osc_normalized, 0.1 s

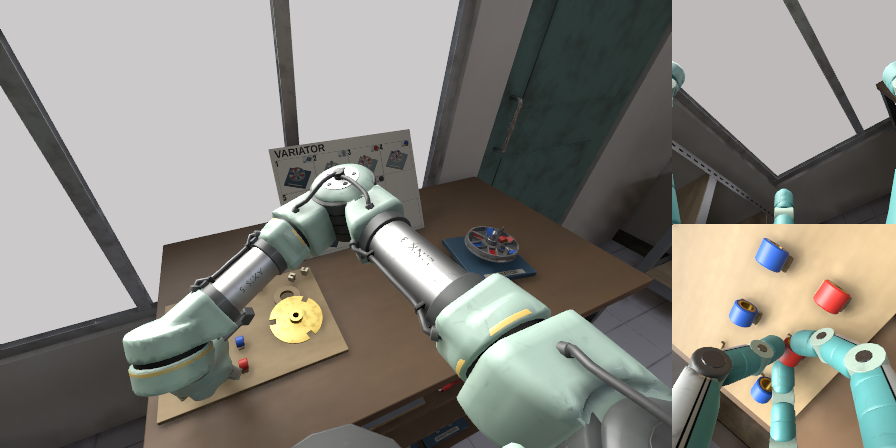R 439 15 33, 41 -4 -91, -90 12 -41, 10, tips 0 -8 147, 13 7 147, -14 7 147. L 398 392 412, 98 -20 -7, -21 -98 -5, 142, tips 0 82 147, 71 -41 147, -71 -41 147. Base. Head -30 36. Camera 101 -41 547, 70 -40 -59, -50 -87 0

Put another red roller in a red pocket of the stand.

[0.000, 0.000, 0.000, 0.000, 0.000, 0.000, 1.00, 0.000, 0.000, 0.000, 0.000, 0.000, 0.000, -0.002, -0.001, 0.007, 0.000, 0.000, 0.000, 0.000, 0.000, 0.000, -1.00, 0.000, 0.000, 0.000, 0.000, 0.000, 0.000, 0.000, 0.000, 0.000, 0.000, 0.000, 0.000, 0.000, 0.000]
